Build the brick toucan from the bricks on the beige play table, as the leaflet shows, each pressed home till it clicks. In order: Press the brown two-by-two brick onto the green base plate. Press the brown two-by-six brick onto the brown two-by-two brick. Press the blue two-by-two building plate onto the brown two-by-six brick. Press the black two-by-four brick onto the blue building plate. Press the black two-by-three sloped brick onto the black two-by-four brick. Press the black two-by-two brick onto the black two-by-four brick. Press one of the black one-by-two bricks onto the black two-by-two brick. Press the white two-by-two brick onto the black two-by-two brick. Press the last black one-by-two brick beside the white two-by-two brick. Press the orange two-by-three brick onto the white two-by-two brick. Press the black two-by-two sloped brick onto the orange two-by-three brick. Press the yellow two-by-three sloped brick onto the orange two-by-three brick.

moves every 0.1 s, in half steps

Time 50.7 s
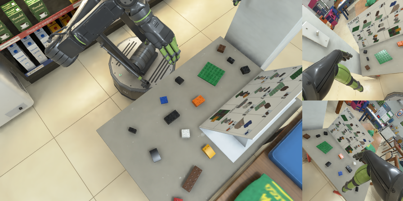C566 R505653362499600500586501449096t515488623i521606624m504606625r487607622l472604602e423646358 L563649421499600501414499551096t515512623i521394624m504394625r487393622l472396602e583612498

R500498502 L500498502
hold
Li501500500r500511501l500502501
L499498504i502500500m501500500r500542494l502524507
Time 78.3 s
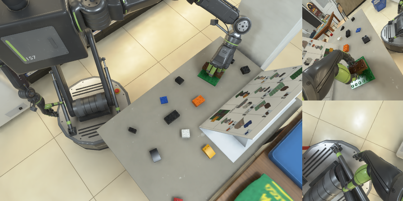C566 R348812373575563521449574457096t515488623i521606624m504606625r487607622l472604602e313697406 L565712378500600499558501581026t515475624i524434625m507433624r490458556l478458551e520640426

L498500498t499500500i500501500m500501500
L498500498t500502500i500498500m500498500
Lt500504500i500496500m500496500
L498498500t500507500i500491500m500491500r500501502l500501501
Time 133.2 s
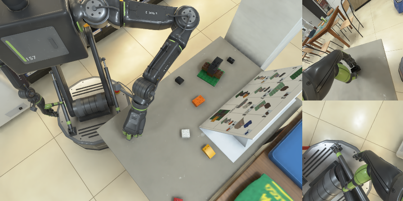C566 R348812373575563521449574457096t515488623i521606624m504606625r487607622l472604602e313697406 L475717310500600500540500592019t515471624i524437626m506436625r490460566l478461559e527652393

Lt500496500i500506500m500505500
Lt500496500i500506500m500505500
Lt500498500i500507500m500505500
Li500503499m500501499
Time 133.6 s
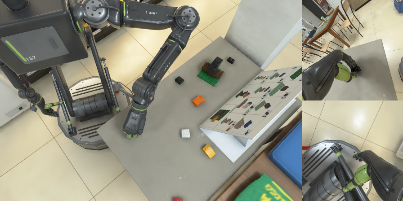C566 R348812373575563521449574457096t515488623i521606624m504606625r487607622l472604602e313697406 L475717310500600500540500592013t515469625i524443627m507441626r490460566l478461559e527652393

Lt501490497i499505498m500503498r500500499l500500499
Lt502482494i498507497m499506497r500500497l501500497
Lt503478492i498510496m499509496
Lt503480493r500500497l501499497
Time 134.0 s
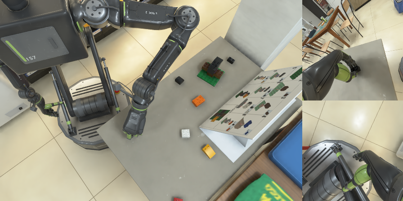C566 R348812373575563521449574457096t515488623i521606624m504606625r487607622l472604602e313697406 L475717310500600500540500592010t515467624i524442626m506441625r490460563l479461557e527652393

Li498512495m500510496r500500497
L498490498r500500497l500500498
L498478498t503480493r500500497l500500498
L500464498
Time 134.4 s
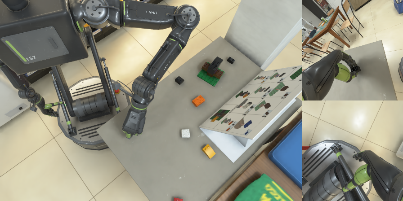C566 R348812373575563521449574457096t515488623i521606624m504606625r487607622l472604602e313697406 L475714310500600500540500592010t515467624i524443626m507441625r490460559l479460554e527652393

L500458498i497510496r500499497l500499498
L498472498
L498490498
Li498511496r500499499l500499499
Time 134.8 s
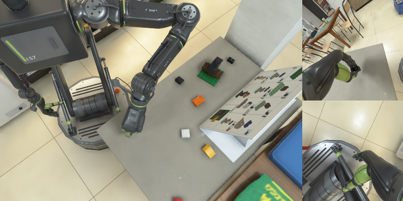C566 R348812373575563521449574457096t515488623i521606624m504606625r487607622l472604602e313697406 L475709310500600500540500592010t515467624i523443626m507441625r490459557l479460552e527650394

hold
hold
Lr499499499l500499499
hold
L500502498
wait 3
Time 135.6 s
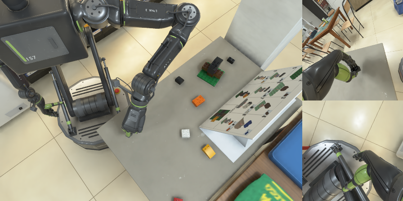C566 R348812373575563521449574457096t515488623i521606624m504606625r487607622l472604602e313697406 L475709310500600500540500592010t515467624i523443626m507441625r490458556l478458551e527650394

L504472502
L511444507500502500500
L528426520500504500500
L546420532500506500500
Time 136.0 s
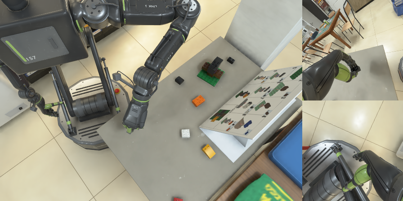C566 R348812373575563521449574457096t515488623i521606624m504606625r487607622l472604602e313697406 L478699312500600500541500591010t515467624i523443626m507441625r490458556l478458551e527645399

L563430546502506500500
L574448554502506500500
L581462559502506500500
L583472561500506500500e471468587
